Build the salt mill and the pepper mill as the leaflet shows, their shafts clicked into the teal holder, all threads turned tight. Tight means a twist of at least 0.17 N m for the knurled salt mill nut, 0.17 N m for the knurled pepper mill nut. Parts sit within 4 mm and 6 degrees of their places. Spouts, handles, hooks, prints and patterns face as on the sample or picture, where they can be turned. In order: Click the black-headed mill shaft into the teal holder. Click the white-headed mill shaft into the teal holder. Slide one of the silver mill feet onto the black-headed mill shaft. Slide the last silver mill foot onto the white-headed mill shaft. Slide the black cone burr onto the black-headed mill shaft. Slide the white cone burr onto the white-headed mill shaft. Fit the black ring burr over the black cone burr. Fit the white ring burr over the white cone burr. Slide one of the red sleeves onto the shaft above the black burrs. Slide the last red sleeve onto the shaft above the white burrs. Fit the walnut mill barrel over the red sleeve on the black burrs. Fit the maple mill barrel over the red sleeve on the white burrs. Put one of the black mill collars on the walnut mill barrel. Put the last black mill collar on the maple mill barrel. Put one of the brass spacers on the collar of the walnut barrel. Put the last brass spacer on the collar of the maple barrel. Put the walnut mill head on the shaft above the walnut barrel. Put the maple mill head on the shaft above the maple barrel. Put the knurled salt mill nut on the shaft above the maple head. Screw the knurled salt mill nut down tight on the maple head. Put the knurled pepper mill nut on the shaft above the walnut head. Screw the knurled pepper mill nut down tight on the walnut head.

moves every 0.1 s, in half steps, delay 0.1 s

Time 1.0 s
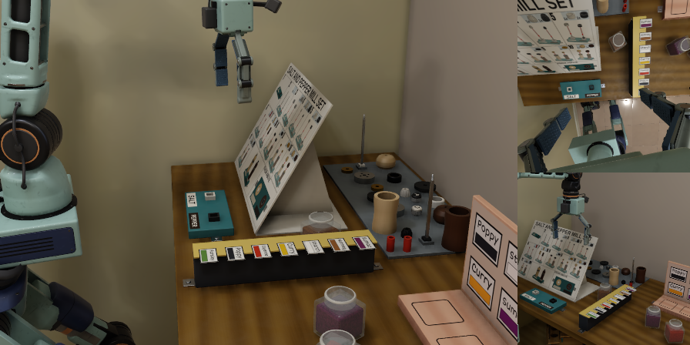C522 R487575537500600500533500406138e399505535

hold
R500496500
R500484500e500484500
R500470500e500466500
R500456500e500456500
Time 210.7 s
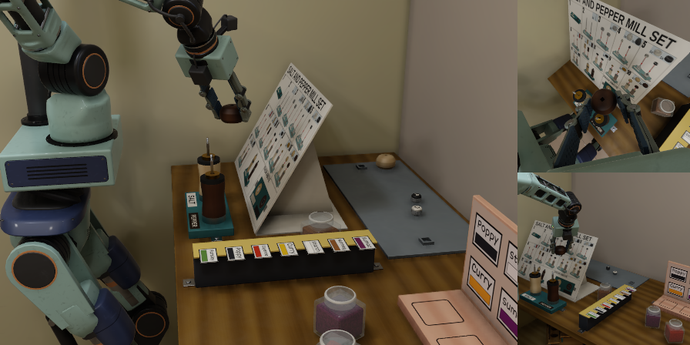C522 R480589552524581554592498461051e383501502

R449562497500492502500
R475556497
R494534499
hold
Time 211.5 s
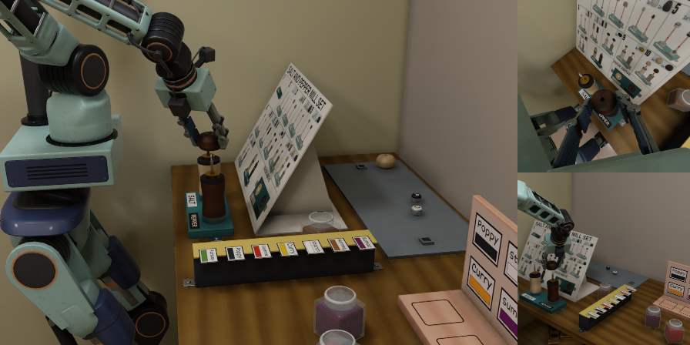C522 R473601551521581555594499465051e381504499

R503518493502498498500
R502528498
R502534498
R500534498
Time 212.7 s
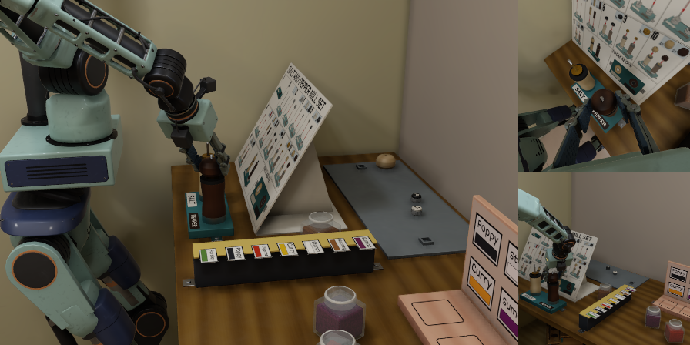C522 R474615550521580556594499466051e388510491

hold
hold
R500498500
R500484500
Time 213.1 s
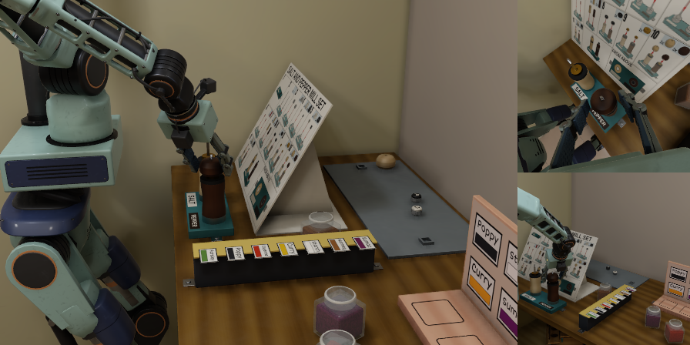C522 R474615550521580556594499466065e389510492

R500462500
R502438502500502500500
R507416507500504500500
R521408517500504502500
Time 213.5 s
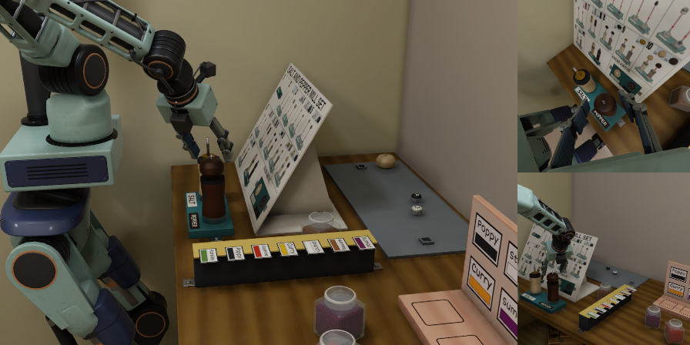C522 R474605550522581555594498465065e385507495

R539410531500506502500
R559422542500508500500
R568432551500508500500
R575442556500508500500
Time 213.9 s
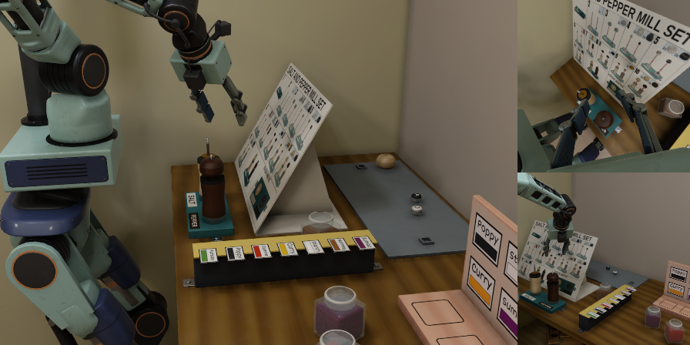C522 R483587557524582552592499460065e385499503

R579450557500508500500
R581456559500510500500
R581462559500510500500e571466546
R583466561500510498500
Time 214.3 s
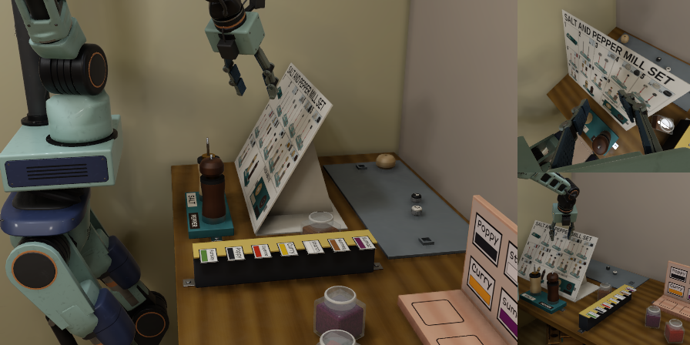C522 R500577569526583550589500455065e400491510

R584470563498510498500
R583476561498510498500
R584482563500512498500
R584490563500512500500
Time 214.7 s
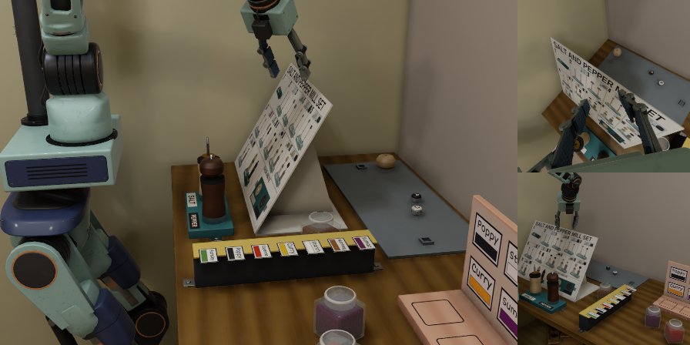C522 R521570585530583547585499447065e421485525

R586498564498512500500
R584510565498512498500
R582520565498512498500
R580528561498512500500
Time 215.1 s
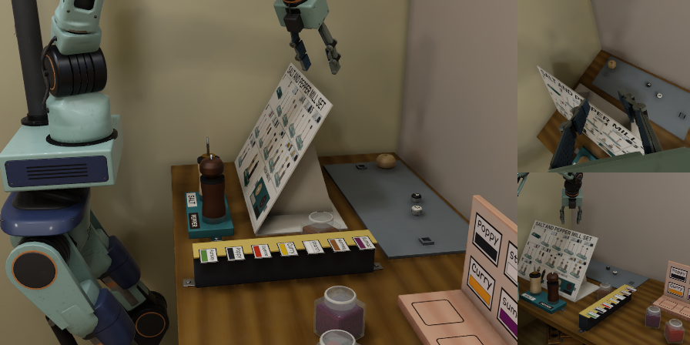C522 R537571597532584543581499442065e435486532

R580538563498512500500
R576548562498512498500
R571556558500512498500
R569562557500510500500
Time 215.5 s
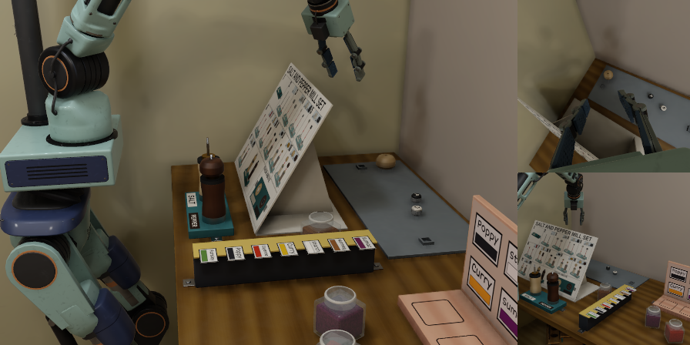C522 R553580611534585539576499435065e453493542

R567568555498510500500
R564572553498512500500
R560574552498512500500
R557578548498510500500
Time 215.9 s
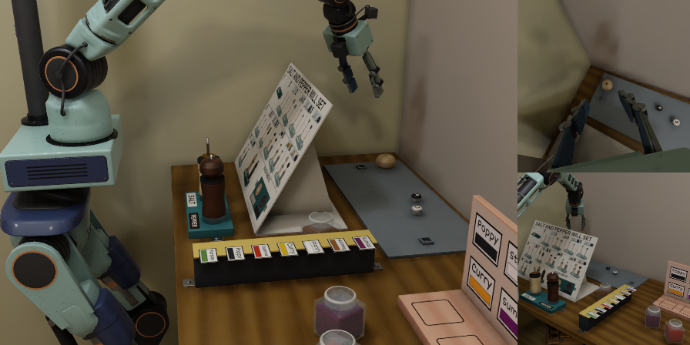C522 R569596625536586536571500429065e472507557

R555582547498510500500
R553588545498510500500
R548592540498508500500
R541596531500508500500
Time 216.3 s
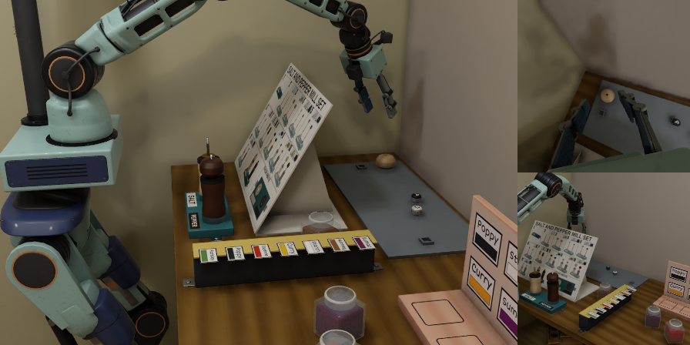C522 R579611635537587532567500425065e481518567

R531600522500508500500
R520596511498508500500
R508582503
R502556498
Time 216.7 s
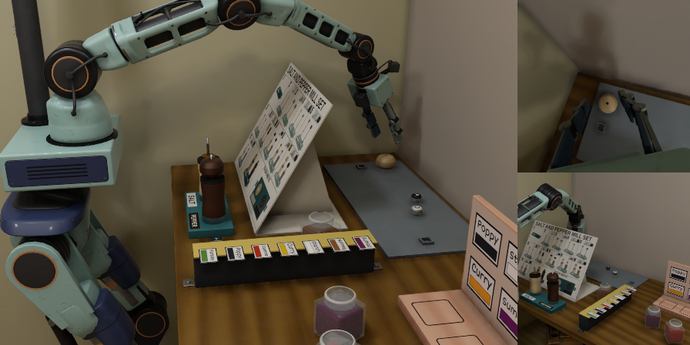C522 R584630639538588530563500422065e487534576

hold
R500506498
hold
hold
hold
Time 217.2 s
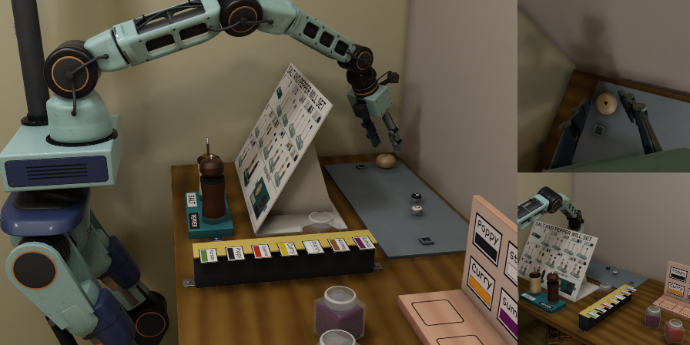C522 R584635639538588530562499422065e488538577

R498528498
R497552496
R498556498
R500542500
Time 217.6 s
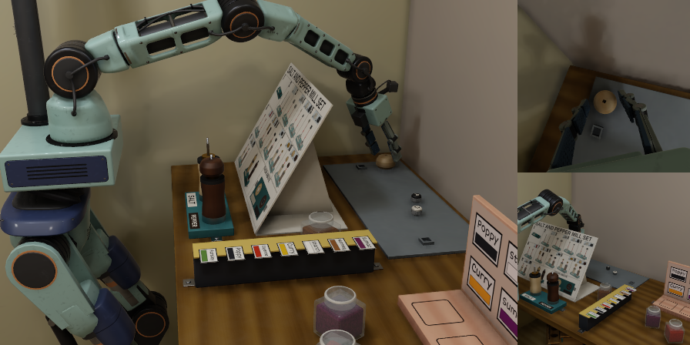C522 R584642638538588530562499422065e489541577

R500524500
hold
hold
R500500498500500500481
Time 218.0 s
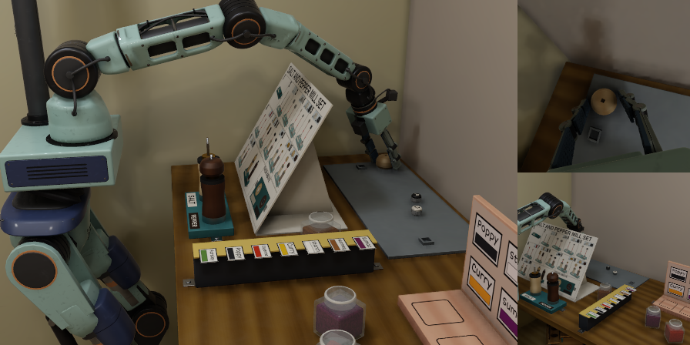C522 R584646639538588530562499422065e490544578

hold
R500500500
hold
hold
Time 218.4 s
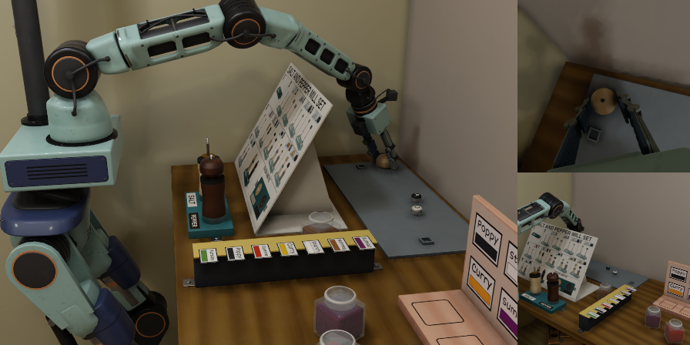C522 R584646638538588530562499422051e490544577

hold
R500500500500500500494
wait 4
R500474500e497486490
R498446500
R493416497500492500500
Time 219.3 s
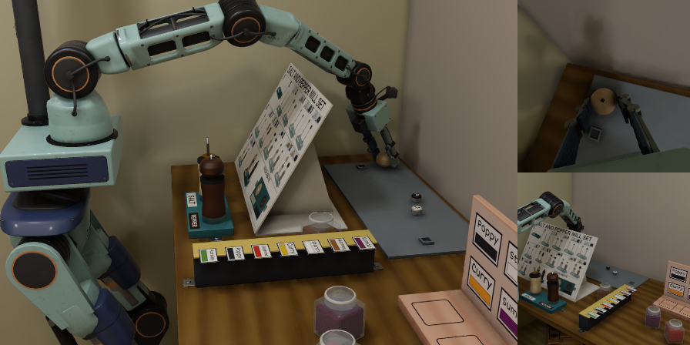C522 R584643639538587530562499422051e490543577

R491402493500484500500
R480396487500478500500
R469396482500474502500
R458398478500470502500
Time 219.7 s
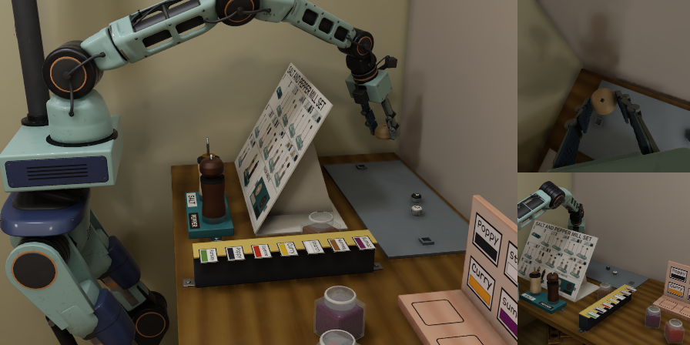C522 R581622637535587534572499430051e487531570

R454404472500468502500
R449406467500466502500
R445410466500466502500
R443412466500464502500e471464439
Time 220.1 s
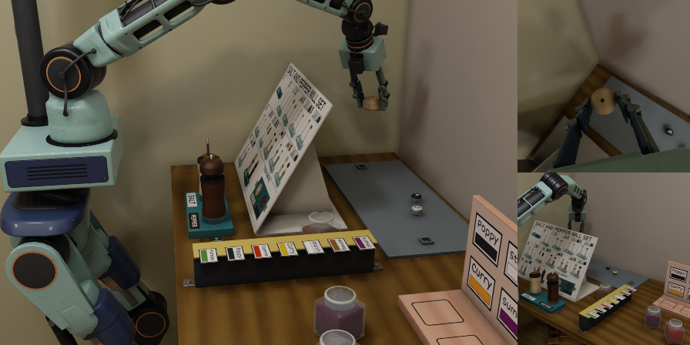C522 R569598629525587542587499451051e479516555

R438416464500464502500e472470443
R435420459500462502500e468470446
R427426458498462502500e467470450
R421436455498460502500e463472451
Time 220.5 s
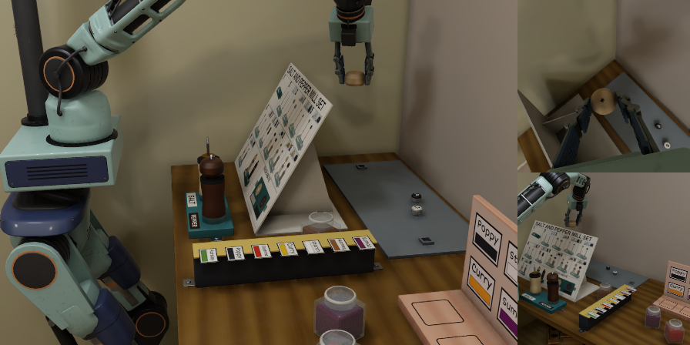C522 R555581621513588547597499477051e472509543

R415448454500460502500
R408460451500460502500
R402472449500460502500
R400488450499460504500
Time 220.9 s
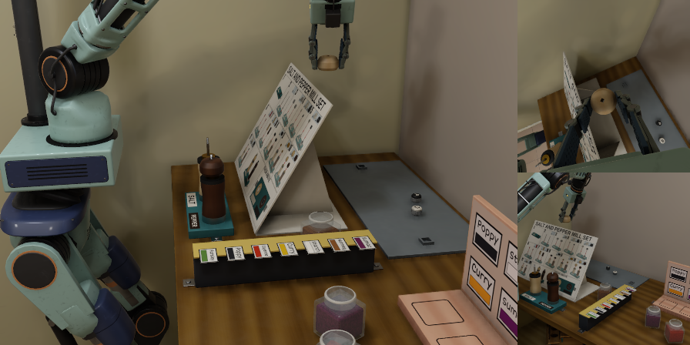C522 R539572612501588548600498501051e464504535

R398500450499460504500
R398514450501462504500e458494447
R400522452500462502500e460498449
R402530453498462502500e463500455
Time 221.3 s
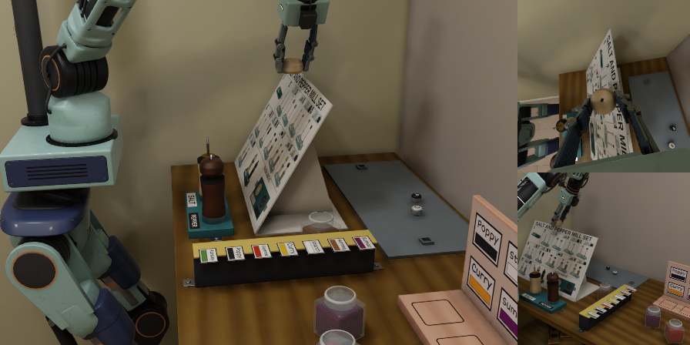C522 R517573602487588546596499529051e453500524

R405536455498464502500
R402540453501466504500
R402540453501466504500
R405542455498466502500
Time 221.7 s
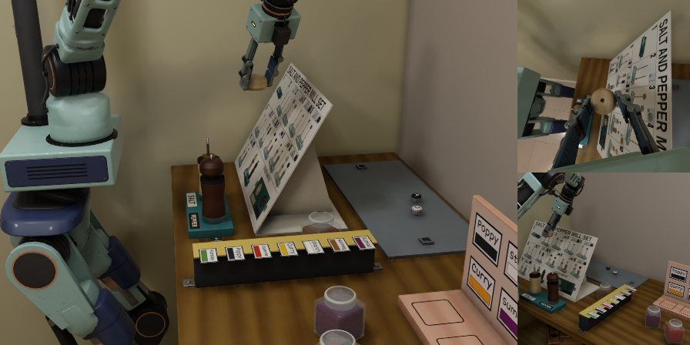C522 R496580592476588541585499553051e444500515

R407546457498468502500
R411552458500472502500
R422556463500476502500
R448556475500480502500
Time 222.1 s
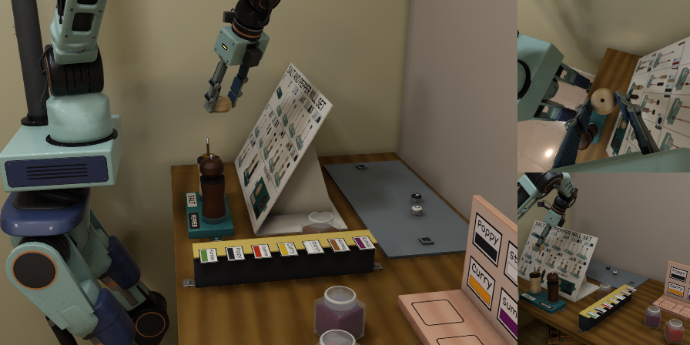C522 R476591583467588535571499570051e436501507

R476552489498488500500
R493534497498494500500
hold
hold
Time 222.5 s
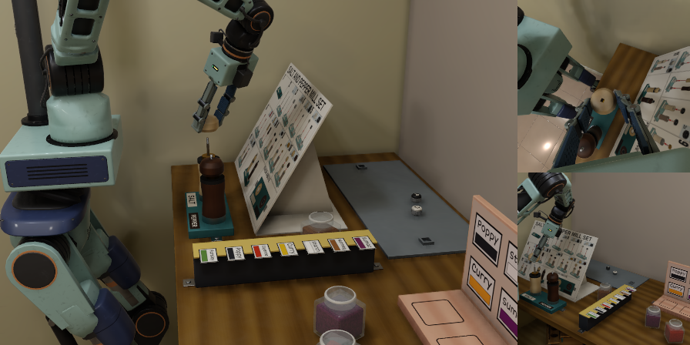C522 R471600581463588531565500576051e437504504

hold
R502514498502500500500
R501528496504502499500
R499532496
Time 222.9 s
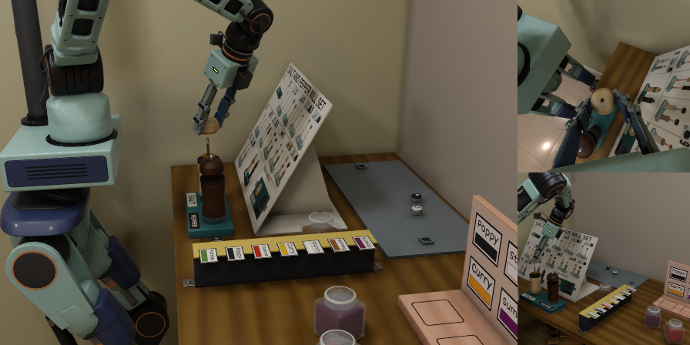C522 R471603580464587532566499576051e438506503

R500530498
R500532500
R502534500
R502534500
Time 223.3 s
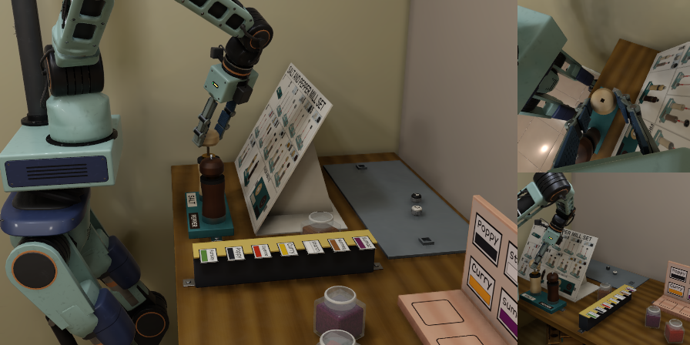C522 R471609580464587533566499575051e440508502

R502534500
R502526500
R502516500
R502508498
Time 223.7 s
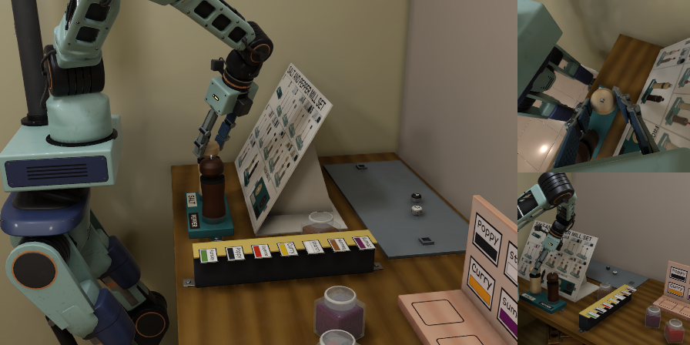C522 R471615580464587533566499575051e444511501

R502504498500500500500
hold
hold
R502504500500500500513
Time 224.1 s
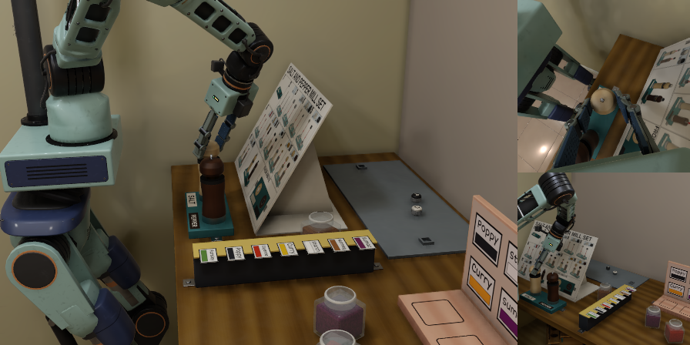C522 R471615580464587533566499575051e444511501

hold
R500502500
hold
R500486500
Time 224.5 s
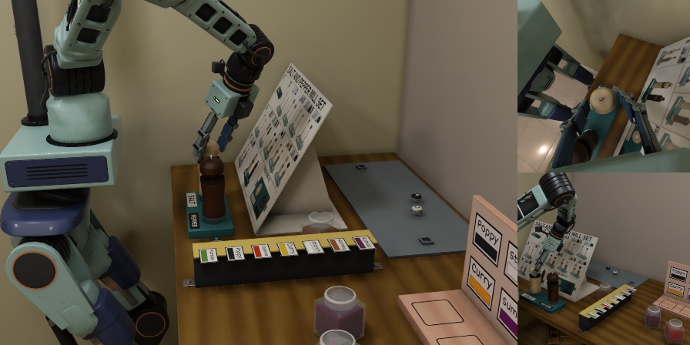C522 R471616580464587533566499575064e444511501

R500462500
R508438499498504498474
R524420499498512498500
R544416498500522500500
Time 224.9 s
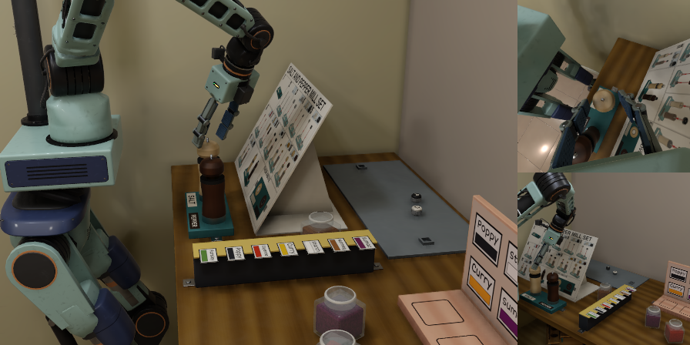C522 R474603580466588534569499573057e438505503

R568422494500528500500
R582430492498532500500
R590436491498534498500
R592438491498538498500
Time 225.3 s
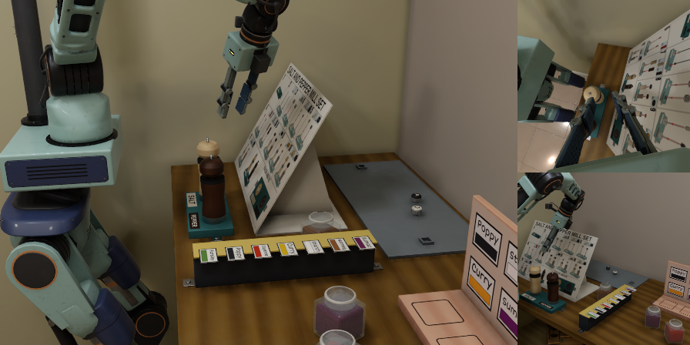C522 R490588578475589539584499555038e435501507

R590440491498538498500
R590442491498538498500
R588450491498538498500
R590456491498538498500
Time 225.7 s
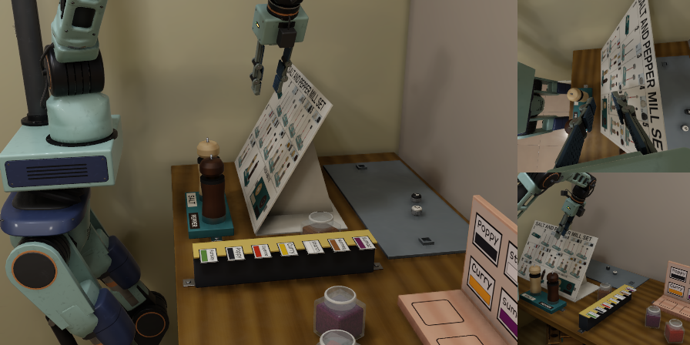C522 R507577576486589543594499533038e437499511

R592464491498538498500
R593472489498538498500
R591484487497538496500e535510517
R593496487495538497500
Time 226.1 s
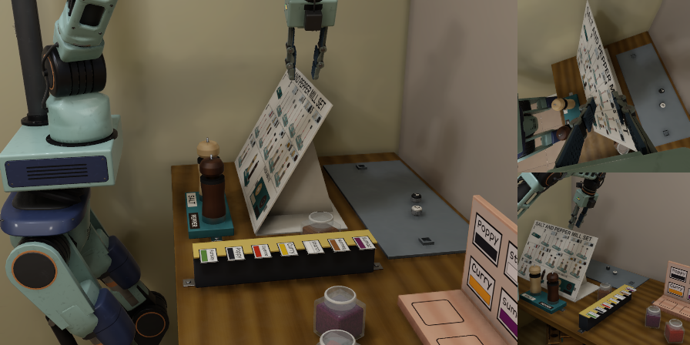C522 R527570574498590543600500505038e444498516

R593510487496538499500
R591522487498538498500
R589536485498538498500
R581548484498538498500
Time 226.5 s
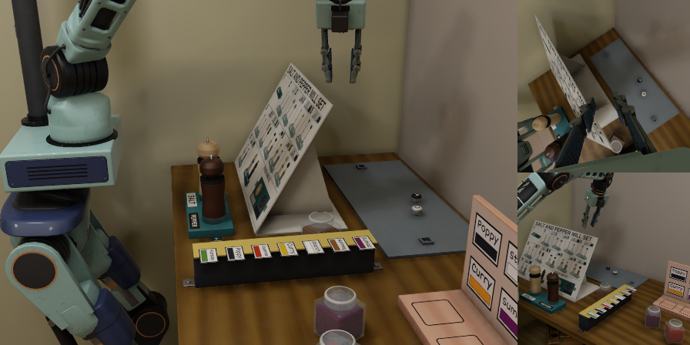C522 R546572571510591540597500478038e453502520

R577558485496540499500
R571566486496540501500
R565572487496538501500
R561578487498538498500
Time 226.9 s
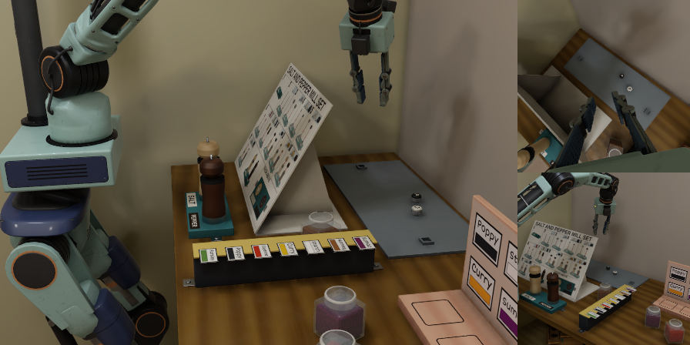C522 R562585568519592534587500451038e463508525

R561580485498538498500
R561586485498538500500
R559590488498538500500
R553594488498536500500e544550522
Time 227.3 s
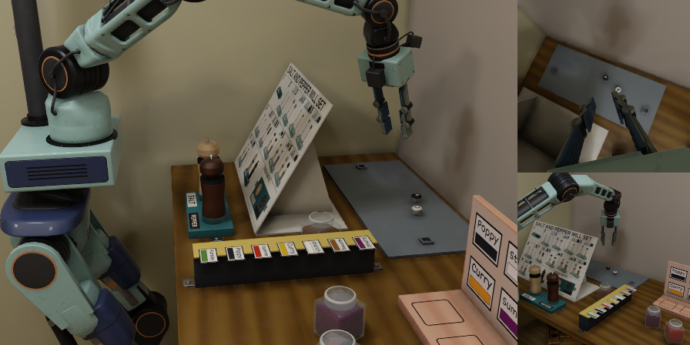C522 R575603565526593526570500429038e472515529

R549600489498536500500e544554524
R543604488498534500500e540554527
R531604491498532500500e536552527
R518594495498526500500
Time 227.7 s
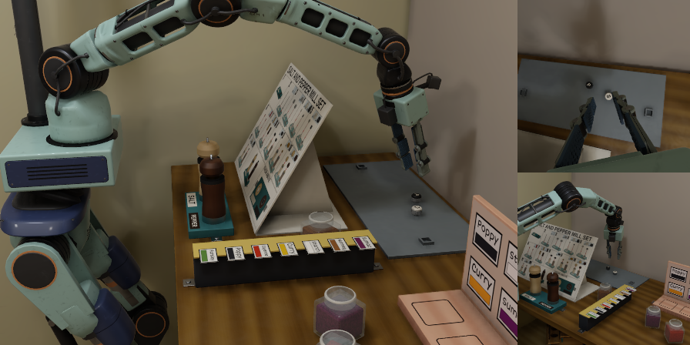C522 R585624562531594517550500413038e481527535

R508578499498516500500
R502552498500508500500
R498526500
hold
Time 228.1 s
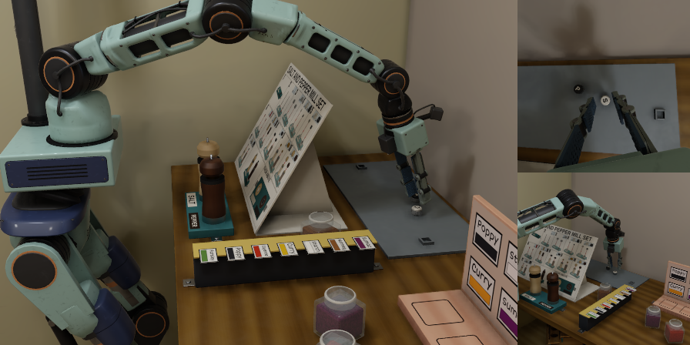C522 R587638562532594514540500408038e486535538

R498500500
hold
R500510498
R502528500
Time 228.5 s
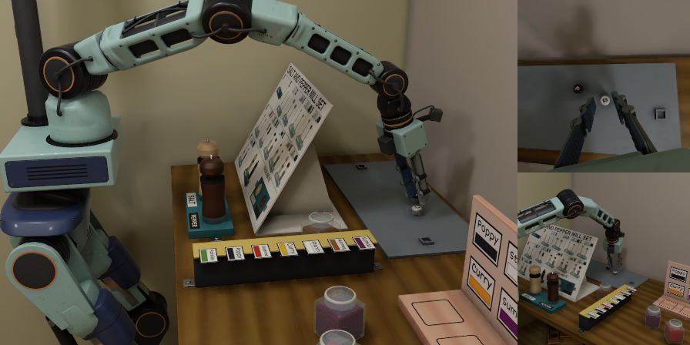C522 R587638562532594514540500408038e486535538

R504538499
R502536500
R500522500
R500510500
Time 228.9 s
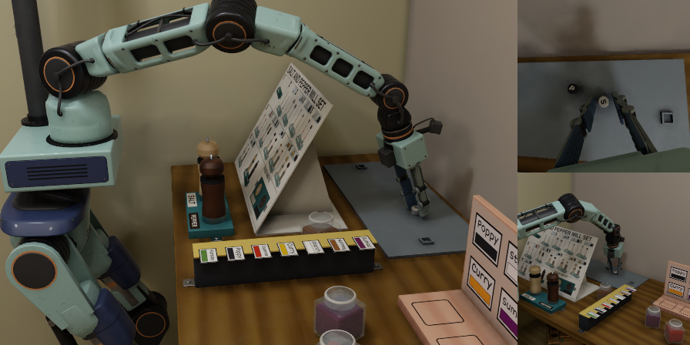C522 R587646562532594514540500408038e487540539

hold
hold
R500500500500500500462
hold
hold
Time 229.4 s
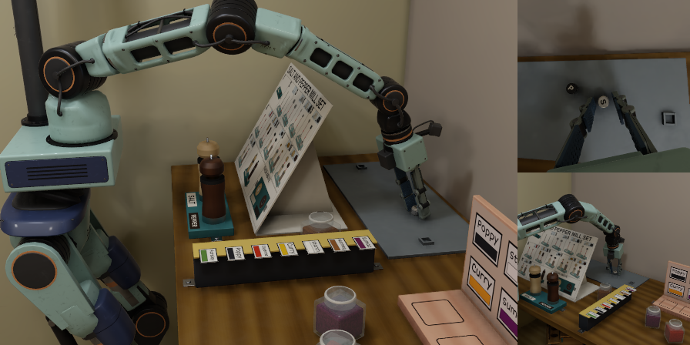C522 R587646562532594514540500408037e488540539

hold
hold
hold
hold
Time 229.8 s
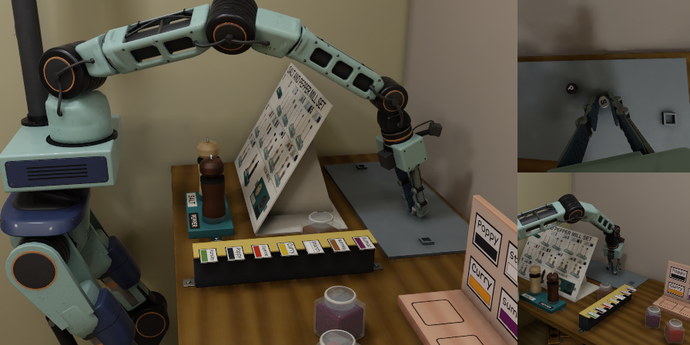C522 R587646562532594514540500408023e488540539

hold
R500474500
R498446500
R494416501498492500500
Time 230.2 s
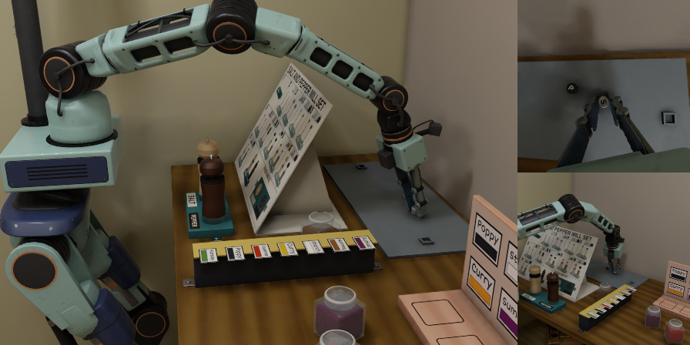C522 R587645562532594514540500408023e487539539

R490402503498482500500
R481396507500476502500
R471396510500472502500
R461398512500468500500e464448473
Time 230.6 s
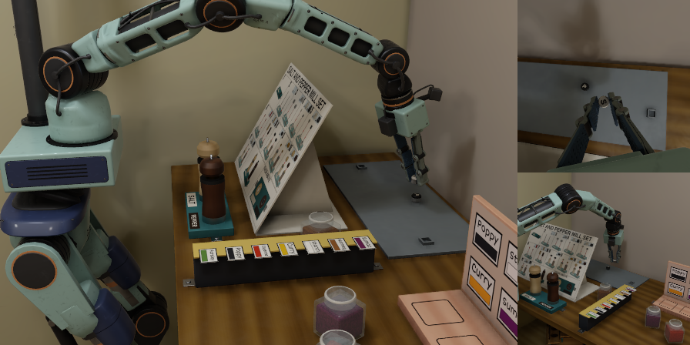C522 R585625562530594516550499413023e482528537

R453400513500466502500e462452471
R449404513500466502500
R446406516500464502500
R442410518500462502500
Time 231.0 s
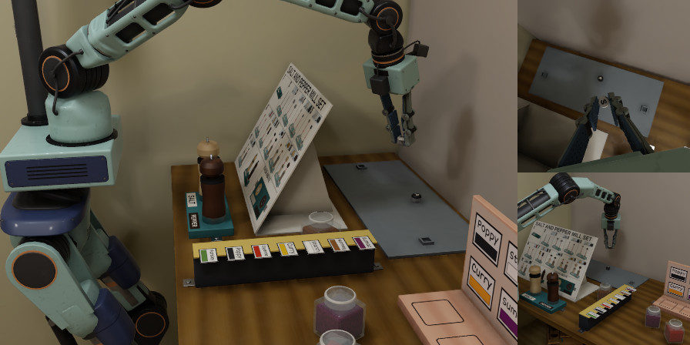C522 R576603565526594523569499428023e474517532

R438410519500462502500
R432418520500462502500
R426426519500460502500
R420440518500462502500
